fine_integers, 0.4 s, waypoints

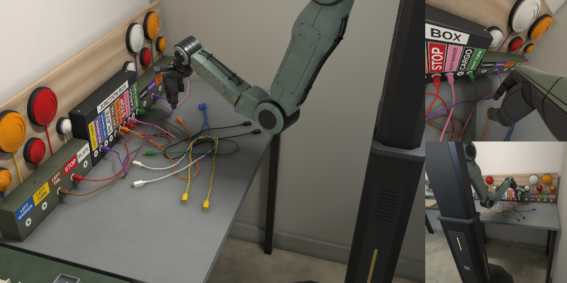R 609 -224 100, 4 3 -100, 65 -76 0, 10, tips 19 36 148, 21 77 150, 8 53 90, -13 48 79. Base. Camera -56 1116 880, 30 -79 -54, -94 -35 -1
60925,-22441,9973,-29327,-10865,-671,1017,1947,3550,14822,2061,7703,14971,778,5252,8963,-1349,4837,7936,0,0,0

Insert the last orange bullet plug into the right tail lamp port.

59580,-22519,9510,-30846,-4122,-2687,999,1972,3553,14822,2085,7636,14949,769,5263,8985,-1347,4827,7934,7,0,0
